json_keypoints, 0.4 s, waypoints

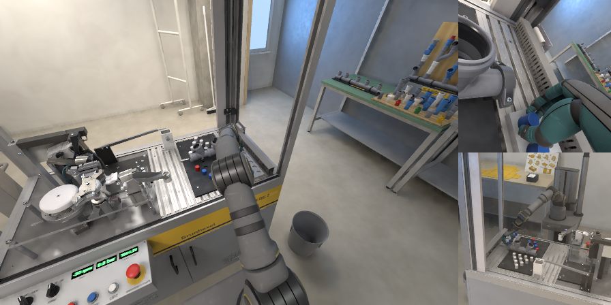R 630 -210 21, 0 0 -100, 57 -82 0, 16, tips 13 25 104, 17 54 105, 3 54 105. Base. Camera 17 122 619, 69 -33 -65, -43 -90 0
{"arm": {"points": [629.5, -210.6, 141.2, 619.4, -195.5, 21.2, 640.1, -225.2, 21.2], "thumb": [12.7, 25.1, 104.0], "index": [17.4, 53.7, 105.0], "middle": [3.5, 54.0, 104.9]}, "base": [0.0, 0.0, 0.000]}

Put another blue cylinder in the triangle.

{"arm": {"points": [625.1, -197.8, 182.8, 619.3, -188.8, 62.8, 631.4, -206.2, 62.8], "thumb": [12.8, 29.6, 103.0], "index": [17.1, 51.1, 104.0], "middle": [3.5, 51.9, 104.0]}, "base": [-1.1, 0.2, 0.000]}
